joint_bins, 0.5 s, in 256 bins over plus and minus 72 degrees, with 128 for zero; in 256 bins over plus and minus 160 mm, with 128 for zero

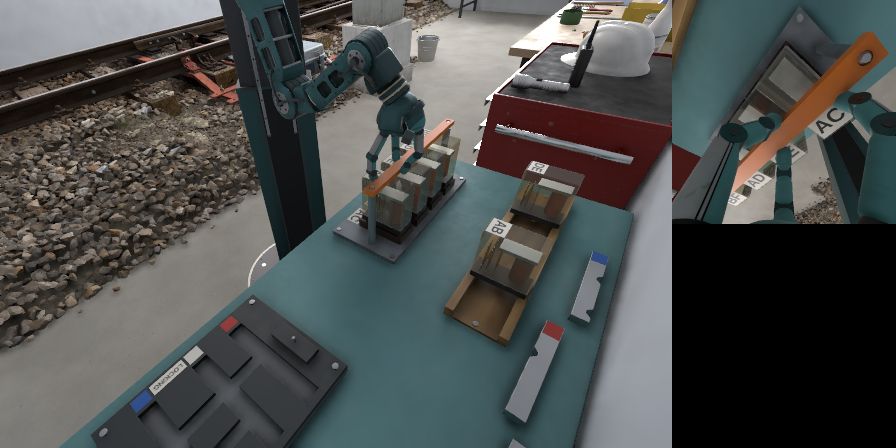R joints -40 11 117 11 -88 171, 371 278 178, -2 4 -100, -59 -81 -2, 58, tips 0 -12 155, 56 32 152, -31 18 150. Torso joints 787. Base. Camera 1000 89 589, -75 5 -66, 12 99 -6

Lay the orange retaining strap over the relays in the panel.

128 128 127 128 128 128 184 128 85 136 152 142 123 106 141 131 128 128 128 128
